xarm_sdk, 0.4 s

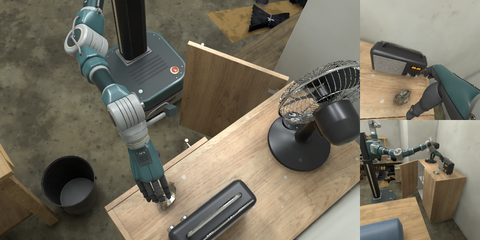R 745 -437 980, 13 16 -98, 93 -36 6, 96, tips 15 -12 123, 21 106 124, 4 106 125, -13 107 122, -28 104 102. Camera 1000 -625 1973, -32 30 -90, 61 79 5
arm.set_servo_cartesian([744.9, -437.4, 979.5, 176.4, -11.1, 69.7])
arm.set_gripper_position(850)
arm.move_thumb(14.9, -12.0, 123.1)
arm.move_index(21.1, 105.7, 124.2)
arm.move_middle(3.9, 106.3, 125.3)
arm.move_ring(-12.5, 106.7, 121.6)
arm.move_little(-28.2, 104.4, 102.2)

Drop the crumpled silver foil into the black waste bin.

arm.set_servo_cartesian([745.2, -437.6, 937.4, 176.4, -11.1, 69.6])
